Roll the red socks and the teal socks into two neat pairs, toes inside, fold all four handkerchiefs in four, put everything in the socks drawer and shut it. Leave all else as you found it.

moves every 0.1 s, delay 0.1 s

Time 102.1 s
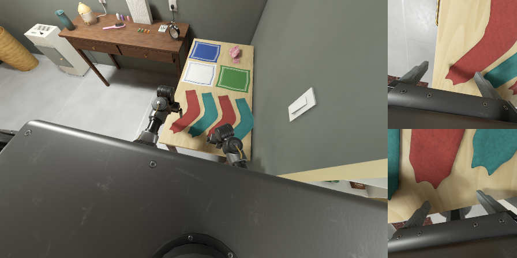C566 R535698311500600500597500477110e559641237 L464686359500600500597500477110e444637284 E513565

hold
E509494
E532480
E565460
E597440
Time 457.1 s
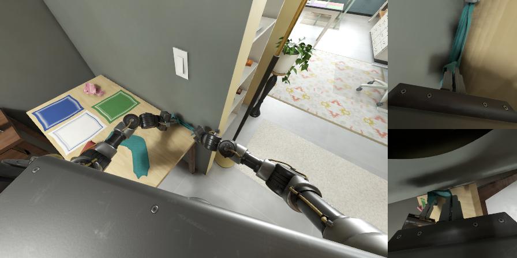C555 R499670362459561568548577459004e582623277 L471669384560562550466577446004e399626294 E515555

R501500499 L501500499
hold
hold
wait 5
R507499495 L506498498501499500500
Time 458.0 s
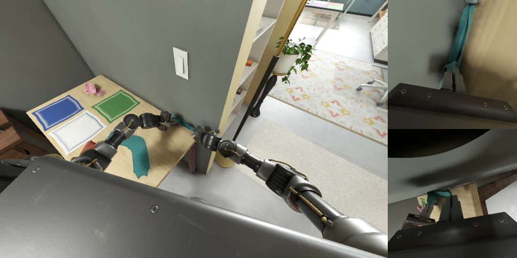C555 R499670362459561568548577459004e582623277 L471669384560562550466577446004e399626294 E515555

R513499490 L512497497501498500500
R516500488 L516497496501498500500
R516500488e517500493 L516497496501498500500
R512500492 L511498496
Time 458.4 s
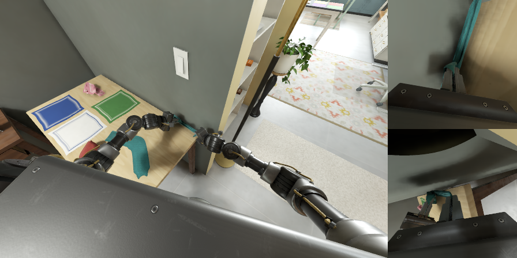C555 R504670358459561568548578459004e588624274 L476668383558562553467577446004e402628293 E515555

R507500495 L506498496
R504500495499500499500
hold
R506499496 L505498496
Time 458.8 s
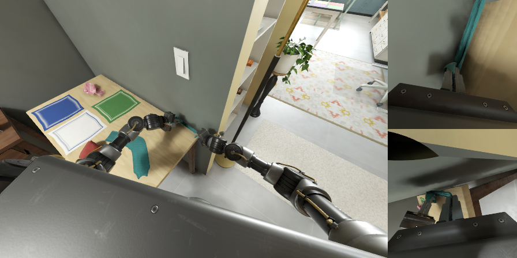C555 R505670358458561567549578460004e589623274 L477668383557562554468577446004e403629292 E515555

L505498496
R504500496
R505500495
R510500491 L508498492
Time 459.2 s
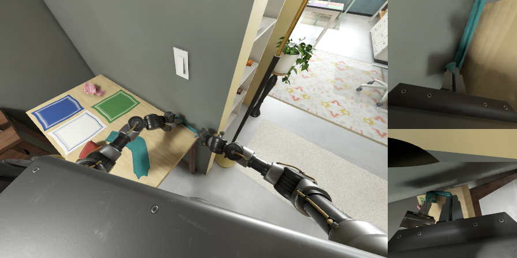C556 R505670358458561567549578460004e589623274 L477668383557562554468577446004e403629292 E515555

R515499488 L513498489
R514500490
L510497491501502499500
hold
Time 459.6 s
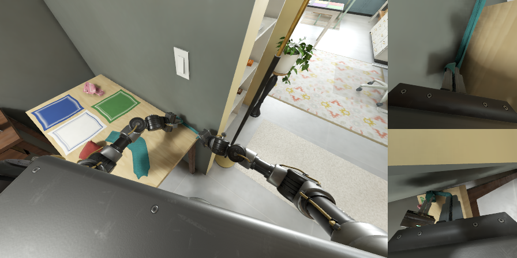C556 R508670356458561567548578460004e592624271 L478669381557562555468578445004e404630290 E515555

R508499493
hold
R509499493
R510500492 L510497492
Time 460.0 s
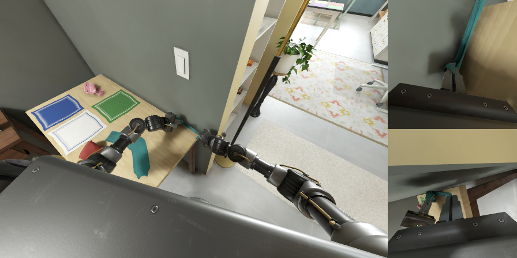C556 R508670356458561567548578460004e592624271 L478669381556562555468578446004e404630290 E515555

R513500490 L512497489
R515500488 L514496488
R514499489 L514496488
hold
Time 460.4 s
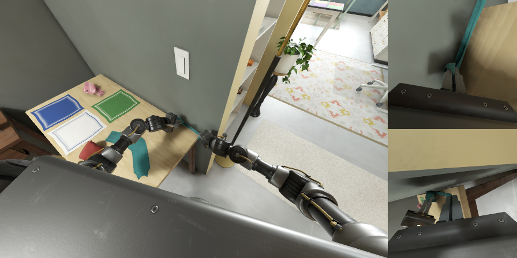C556 R509670354457561567548578460004e594624270 L479669381556562556469578445004e405630289 E515555

hold
R515500489 L514496487
R517500487 L516496486
R517500488 L516496486
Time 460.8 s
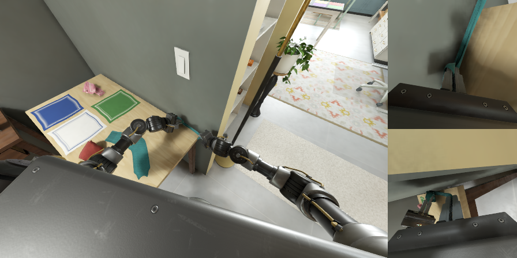C556 R510670354457560567548578460004e596624269 L480669380556562556469578445004e406631289 E515555

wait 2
L515495486
hold
R514499489
R516499487 L516496485
R519500485 L518495484
